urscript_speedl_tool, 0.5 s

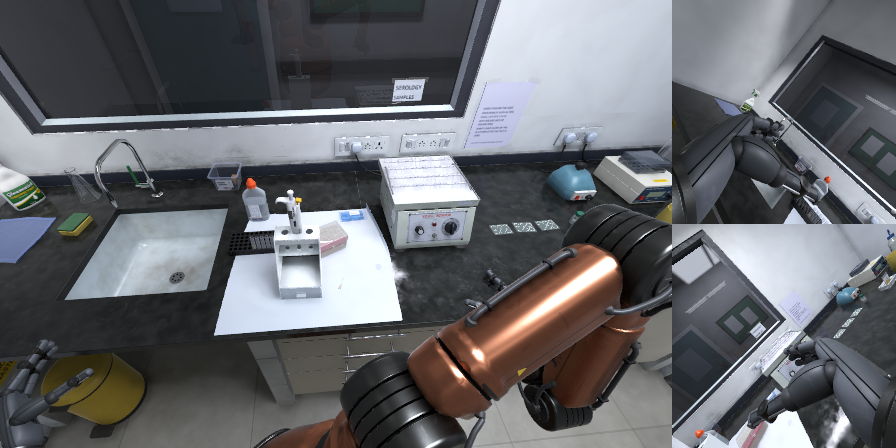R 302 528 341, -72 -7 69, 69 4 72, 81, tips 13 -10 103, 18 89 104, 3 90 105, -11 90 102. L -438 488 181, 42 -8 90, 91 9 -41, 81, tips 13 10 103, 18 -89 104, 3 -89 105, -11 -90 102. Camera 812, 0 70 71, 100 0 0

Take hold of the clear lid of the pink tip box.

speedl(in_tool([-0.024, 0.001, -0.002, 0.00, 0.00, 0.00]), a=5) # right
rq_move(0) # right
set_thumb([0.000, 0.000, 0.000]) # right
set_index([0.000, 0.000, 0.000]) # right
set_middle([0.000, 0.000, 0.000]) # right
set_ring([0.000, 0.000, 0.000]) # right
speedl(in_tool([-0.024, 0.002, -0.002, 0.00, 0.00, 0.00]), a=5) # left
rq_move(0) # left
set_thumb([0.000, 0.000, 0.000]) # left
set_index([0.000, 0.000, 0.000]) # left
set_middle([0.000, 0.000, 0.000]) # left
set_ring([0.000, 0.000, 0.000]) # left
